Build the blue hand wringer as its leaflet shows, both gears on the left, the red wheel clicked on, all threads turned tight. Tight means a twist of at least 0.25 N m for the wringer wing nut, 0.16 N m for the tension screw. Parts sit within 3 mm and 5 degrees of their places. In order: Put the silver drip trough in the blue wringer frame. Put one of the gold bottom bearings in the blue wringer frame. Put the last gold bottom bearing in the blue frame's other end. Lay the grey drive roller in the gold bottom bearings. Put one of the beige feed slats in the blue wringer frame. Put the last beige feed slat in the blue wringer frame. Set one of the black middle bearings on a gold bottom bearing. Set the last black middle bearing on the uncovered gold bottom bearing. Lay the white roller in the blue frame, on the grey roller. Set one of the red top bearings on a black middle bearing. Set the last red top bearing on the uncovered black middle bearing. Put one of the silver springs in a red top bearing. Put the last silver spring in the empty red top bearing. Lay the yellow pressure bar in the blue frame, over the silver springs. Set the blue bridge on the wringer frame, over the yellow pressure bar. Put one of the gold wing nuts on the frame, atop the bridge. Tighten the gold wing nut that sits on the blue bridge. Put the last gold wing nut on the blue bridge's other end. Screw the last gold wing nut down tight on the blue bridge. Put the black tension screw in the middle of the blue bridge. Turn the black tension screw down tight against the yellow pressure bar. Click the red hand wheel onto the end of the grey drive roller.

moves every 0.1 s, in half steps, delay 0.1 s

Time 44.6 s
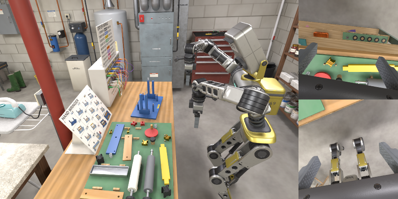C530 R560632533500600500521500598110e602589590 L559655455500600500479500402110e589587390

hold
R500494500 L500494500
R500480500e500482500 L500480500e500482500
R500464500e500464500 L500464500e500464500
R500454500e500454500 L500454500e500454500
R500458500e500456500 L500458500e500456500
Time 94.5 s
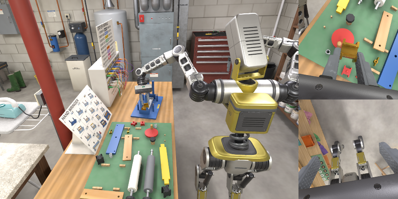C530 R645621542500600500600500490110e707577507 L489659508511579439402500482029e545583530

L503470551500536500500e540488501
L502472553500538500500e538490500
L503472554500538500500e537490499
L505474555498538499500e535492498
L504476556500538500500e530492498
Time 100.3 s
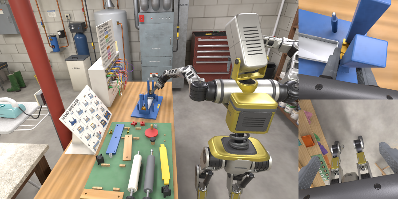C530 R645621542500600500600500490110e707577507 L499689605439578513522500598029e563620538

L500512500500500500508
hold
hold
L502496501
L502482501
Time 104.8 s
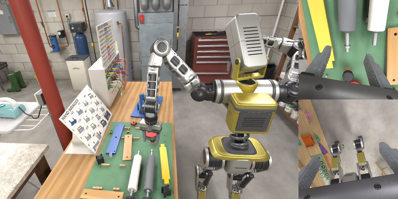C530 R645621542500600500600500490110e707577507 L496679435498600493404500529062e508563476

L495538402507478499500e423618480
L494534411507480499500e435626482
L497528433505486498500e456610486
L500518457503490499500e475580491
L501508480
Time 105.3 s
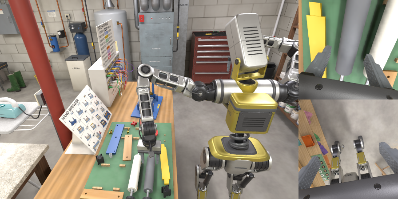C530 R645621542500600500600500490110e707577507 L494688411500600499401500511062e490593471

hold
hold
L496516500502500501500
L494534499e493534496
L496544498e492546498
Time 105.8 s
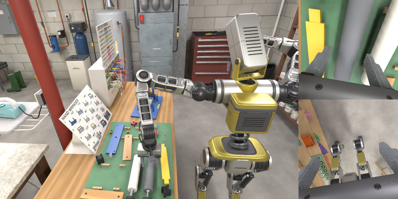C530 R645621542500600500600500490110e707577507 L494691408500600501400500509062e488602470

L498544499499500502500e494542499
L500538500
L500530500
L499516502
hold
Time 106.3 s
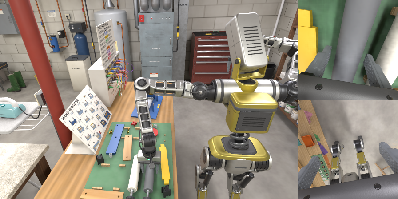C530 R645621542500600500600500490110e707577507 L493701408499600500400499509062e487609469

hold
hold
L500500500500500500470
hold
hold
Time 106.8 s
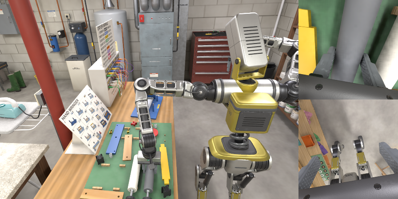C530 R645621542500600500600500490110e707577507 L494701408499600500400499509043e487609469

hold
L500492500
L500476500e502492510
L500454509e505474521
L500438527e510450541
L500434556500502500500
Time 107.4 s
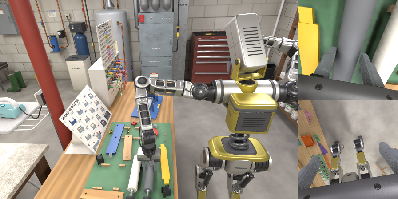C530 R645620542500600500600500490110e707577507 L493695410499600500400499509045e487606471

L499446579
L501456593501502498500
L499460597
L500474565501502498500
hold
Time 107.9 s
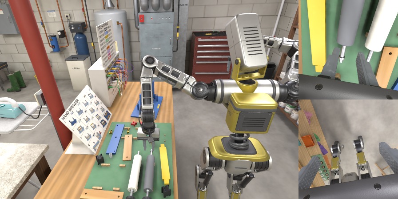C530 R645621542500600500600500490110e707577507 L493681432499600500401499510032e499582490

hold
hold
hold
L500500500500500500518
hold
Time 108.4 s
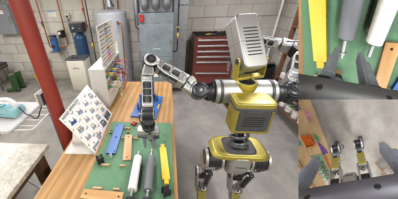C530 R645621542500600500600500490110e707577507 L493681433500600500401499511049e499582490

L500500500
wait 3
L499488488
L500482473
L500498448500498500500
L500522428500498500512
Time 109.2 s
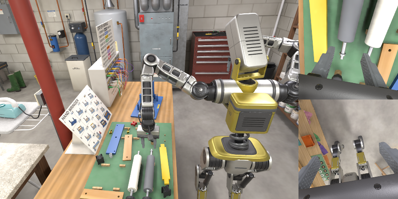C530 R645621542500600500600500490110e707577507 L493679430499600500401499511050e498583489

L500540419500498500500
L500544423498498499500
L501536442498498499500
L500524462
L499512479
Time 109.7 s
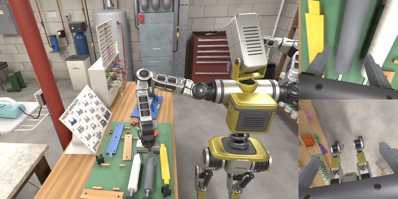C530 R645621542500600500600500490110e707577507 L493688411500600500400500509062e489600475

hold
hold
hold
L500516500
L501534498
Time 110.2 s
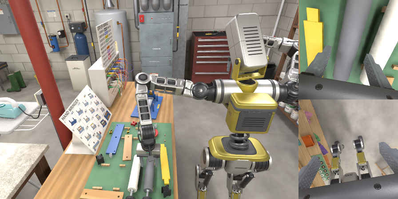C530 R645621542500600500600500490110e707577507 L493689408500600500400500509062e488603474

L501544498499498502500
L500544500
L499536502500500500500
L499526502
L500514500
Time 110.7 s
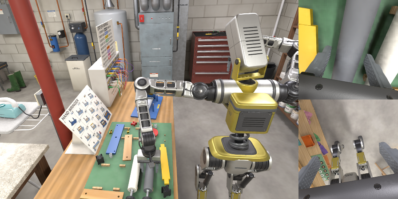C530 R645621542500600500600500490110e707577507 L493701408500600500400500508062e487609471

hold
hold
hold
L500500500500500500470
hold
hold
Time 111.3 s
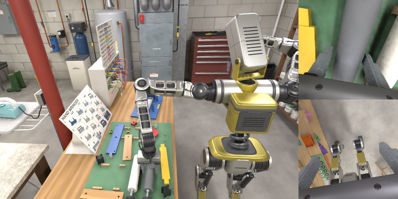C530 R645621542500600500600500490110e707577507 L493701408500600500400500508043e487609470

hold
L500490500
L500474500
L499452511
L500434534e513444540
L500428561499502502500
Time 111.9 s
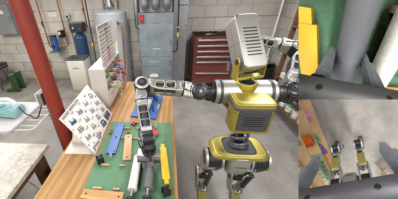C530 R645620542500600500600500490110e707577507 L493695410500600500400500508043e488603475

L498434585500504500500
L500446599
L500454604500502500500
L498456607500504500500
L498456607
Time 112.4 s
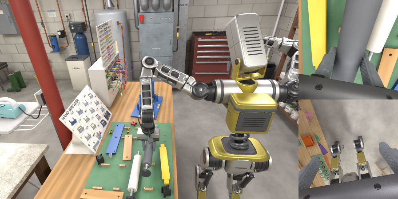C530 R645620542500600500600500490110e707577507 L493681432499600500400500510043e498584490

L499458606500502500500
L499460606500504500500
L498458607
L498458607
L498458607502502501500
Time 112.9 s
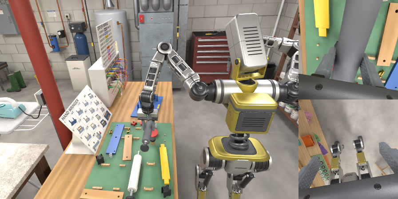C530 R645620542500600500600500490110e707577507 L493671461500600499401500513043e522572511

L498458607502504501500
L498458607500504500500e591500537
L498458607500504500500
L498458607
L498460607502504501500
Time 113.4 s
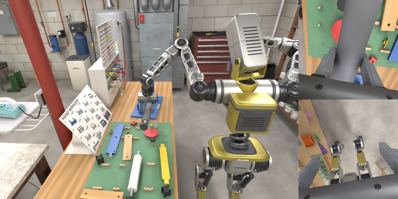C530 R645620542500600500600500490110e707577507 L493660490500600499401500515043e547571523

L497462609
L495462608500504500500e540512510
L497466609e530512507
L497468609502502501500e520514508
L498472612502504501500e512518511
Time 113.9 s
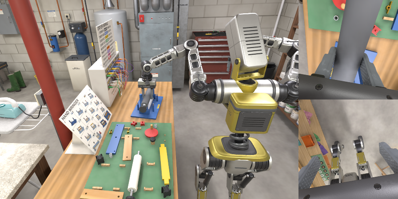C530 R645621542500600500600500490110e707577507 L492651519500600499402500518043e561576528

L497476614e502518510
L498482612e492522511
L496486611502502501500e482524513
L495492613502504501500e473526513
L497496614
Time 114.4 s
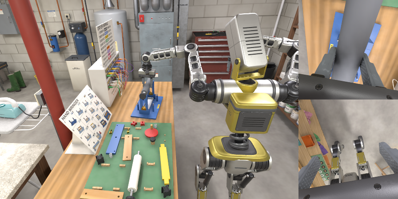C530 R645621542500600500600500490110e707577507 L492647549500600499402500520043e562582531

L497506609502502501500
L495516604502504501500
L496528581
L496540547
L497542519503500499500
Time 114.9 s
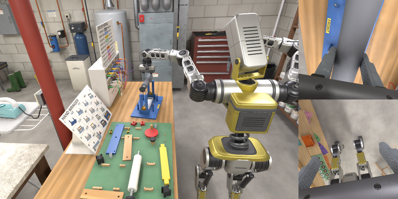C530 R645621542500600500600500490110e707577507 L492652578499600499403500523043e549595535

L497538505
L498524499
L498508499
hold
hold
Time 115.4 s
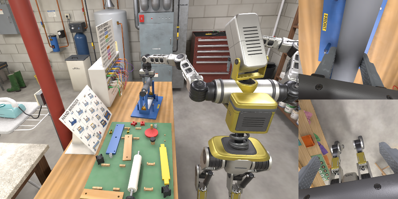C530 R645621542500600500600500490110e707577507 L491660579500600500403500523043e549598536

hold
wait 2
L500494496
hold
L501494498
hold
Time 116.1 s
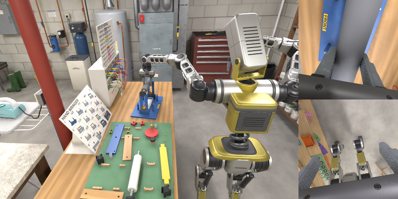C530 R645621542500600500600500490110e707577507 L491660579500600500403500523043e549598535

hold
L500508500
L500524500497500501500
L500548500
L500566500
L500574500
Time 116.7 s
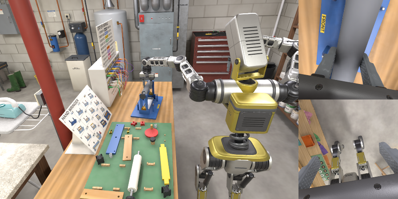C530 R645621542500600500600500490110e707577507 L491668579500600499403500523043e549601536

L501574498500500500500
L501568498
L499558497
L500540500
L500526500
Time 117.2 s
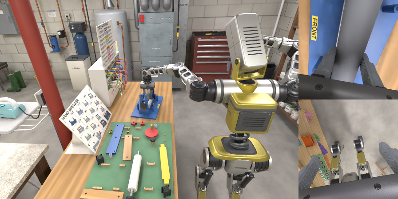C530 R645621542500600500600500490110e707577507 L491688579500600499403500523043e546614537

L501518498
L501514498
L501508498
hold
L501496498
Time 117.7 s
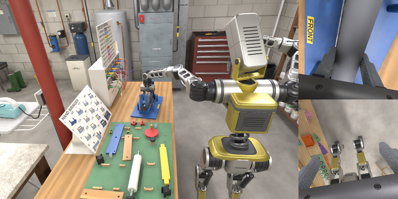C530 R645621542500600500600500490110e707577507 L491692579500600500403500523043e546616537

hold
L500500500500500500511
hold
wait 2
L501498498
L501482498
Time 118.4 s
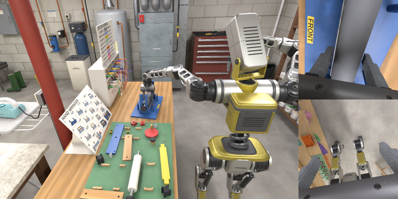C530 R645621542500600500600500490110e707577507 L491692579500600500403500523054e546616537

Re500500500 L500464500e502472501
L500444500500502500500
L498426499498504499500
L497406494497510501500
L493396487497514501512
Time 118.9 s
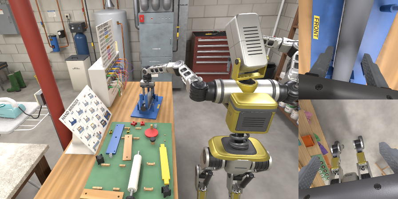C530 R645621542500600500600500490110e707577507 L491680579500600500403500524054e547609537

L488394476497516501500
L480402460497518501500
L470416441497518501500
L463434424496518500500
L456458412496520500500e491454482
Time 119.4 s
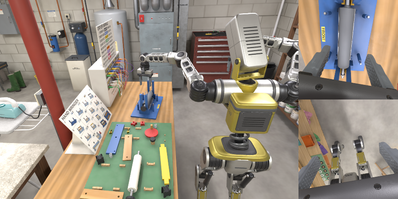C530 R645621542500600500600500490110e707577507 L487654570499600498408500539066e549593534

L451478404497520501500
L448496401497520501500
L451508400496520503500
L454516399496520503500
L456518398497520501500
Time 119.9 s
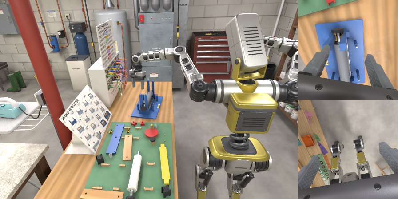C530 R645621542500600500600500490110e707577507 L473649542497600496418500557066e543583529

L459520397497520501500
L462522396496522503500e465482477
L466524396496522503500
L469524396496522503500
L472526395496522503500
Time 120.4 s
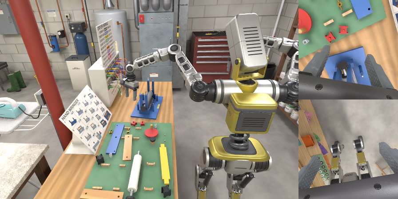C530 R645621542500600500600500490110e707577507 L462655514495600494430500572066e533579523

L476528395498522504500
L479530394498522504500
L480532395496522503500
L482532396496522503500
L485532395498522504500
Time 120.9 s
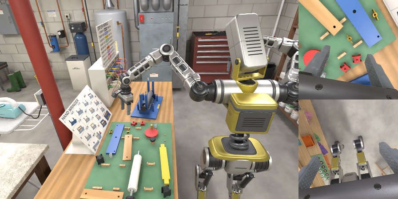C530 R645621542500600500600500490110e707577507 L456663485491599494446501584066e519576512

L485532395499522502500e442490434
L485534395499522502500
L483534394498522504500
L483534394498520504500
L484532397498520504500
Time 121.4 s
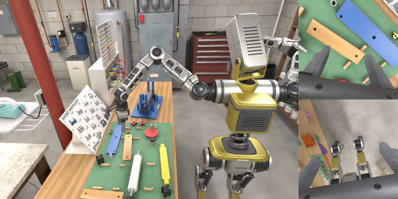C530 R645621542500600500600500490110e707577507 L452672459488599495463500593066e507576497

L485534395498522504500e453536439
L485534395498522504500e452562457
L484534397498520504500e454578462
L485532395498520504500e457588457
L485532395500520504500e463592447
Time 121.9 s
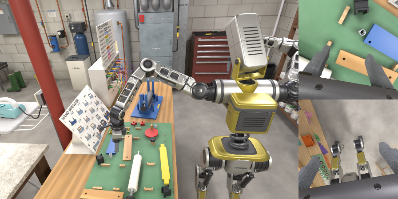C530 R645621542500600500600500490110e707577507 L447682428484599497483500599066e491594480

L483532394500518504500
L482534396500518504500
L482534396498518504500
L484534397498518504500
L485532400500518504500
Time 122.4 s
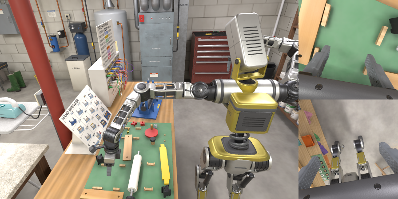C530 R645621542500600500600500490110e707577507 L443690403482598499499501600066e487617465

L487530405500516504500
L490522425501510503500
L491514448501506503500
L493506474
hold
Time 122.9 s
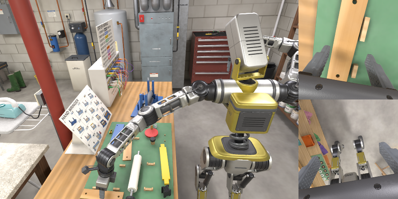C530 R645621542500600500600500490110e707577507 L441697380480598503513500599066e495634435

hold
hold
hold
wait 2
L499502502
hold
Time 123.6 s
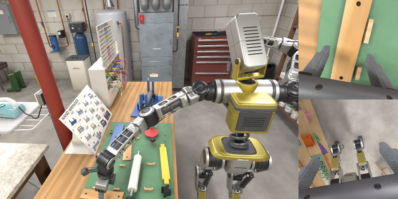C530 R645621542500600500600500490110e707577507 L440697380480598502512500599066e495634436

hold
hold
L501516498
L504534497
L504538497
L501528498
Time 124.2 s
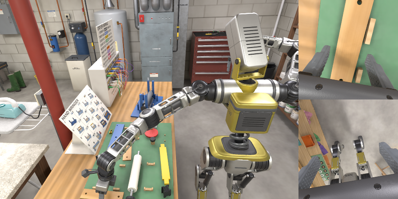C530 R645621542500600500600500490110e707577507 L441702380480598502512500599066e496636434

L500514500
L500506500
hold
hold
L500498500500500500470
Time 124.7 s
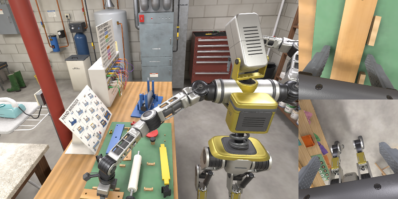C530 R645621542500600500600500490110e707577507 L441705380480598502512500599066e497637433

hold
hold
hold
L500498500
L500484500
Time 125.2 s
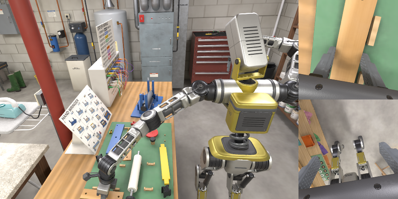C530 R645621542500600500600500490110e707577507 L441705380480598502512500599047e497636433

L501464503
L504444518498496499500
L511434540500490500500
L521440567500486500500
L531452588500484500500
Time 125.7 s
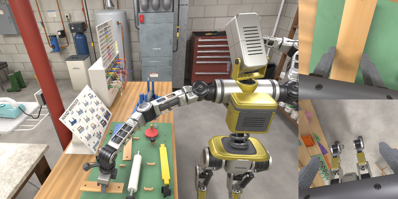C530 R645621542500600500600500490110e707577507 L443691388478598500506501600047e489629450

L535462602501482498500
L538468604501480498500
L538472604501480498500
L537474605502482496500
L536474607502482496500
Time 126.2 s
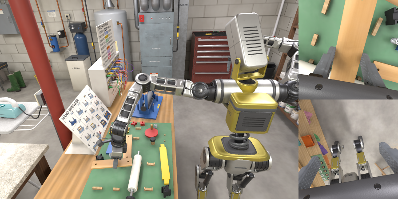C530 R645621542500600500600500490110e707577507 L451683412478598497490501599047e488604473

L535474606499480497500
L535474606498478499500
L535474606500478500500
L535474606501480498500
L534474604501480498500
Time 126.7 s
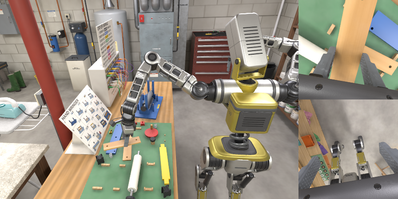C530 R645621542500600500600500490110e707577507 L461676440480598493470501596047e501581492

L534474604500478500500
L534472604502478501500
L534472604503478499500
L534474604501478498500
L534474604500478500500
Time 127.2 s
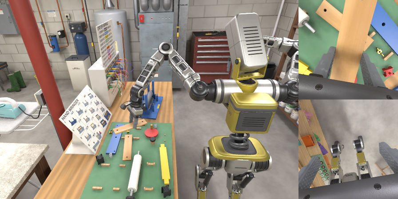C530 R645621542500600500600500490110e707577507 L470668468482598490452500588047e522574513

L537474603500476500500
L537474603501476498500
L534474604501478498500
L534474604502478501500
L534474604502476501500
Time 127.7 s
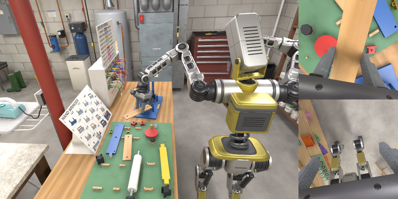C530 R645621542500600500600500490110e707577507 L480661496484598485435501576047e548580529

L534474604500476500500
L534474604500478500500
L534474604502478501500e547516504
L534472604502478501500
L534474604503478499500
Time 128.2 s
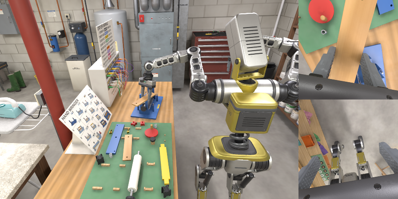C530 R645621542500600500600500490110e707577507 L490654524487598483420500560047e567587533

L534474604501478498500
L534474604500478500500
L534474604502480501500
L534480604502480501500
L533490605503480499500
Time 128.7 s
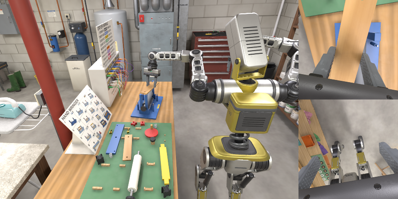C530 R645621542500600500600500490110e707577507 L499647552491598480410500544047e571592534

L531516600503480499500e469520508
L528544589503482499500
L520574565502482501500
L513596540502482501500
L504602518503488499500
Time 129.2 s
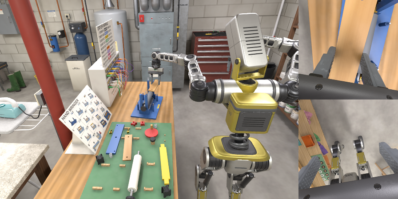C530 R645621542500600500600500490110e707577507 L507658575494597479404500528047e564600537

L499596506503494499500
L498578499
L500562500
L500548500500500500500
L498538499
